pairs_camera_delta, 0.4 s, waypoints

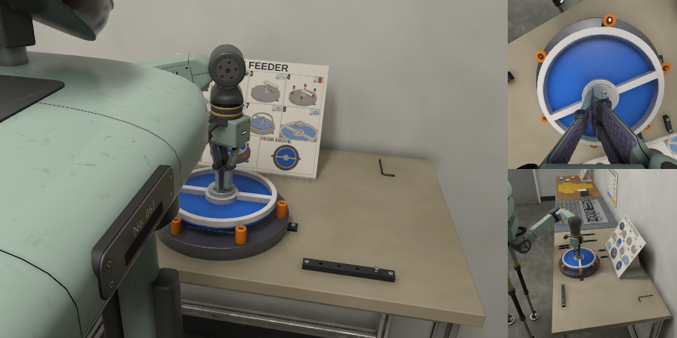R -59 24 1013, -4 89 45, -82 -29 50, 0. Base. Camera 589, 4 -89 -45

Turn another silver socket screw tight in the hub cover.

position x=+1 y=-3 z=-1 rotation rx=-1.3 ry=+27.5 rz=+14.0 | base forward=+0 left=+0 turn_left=+0.0
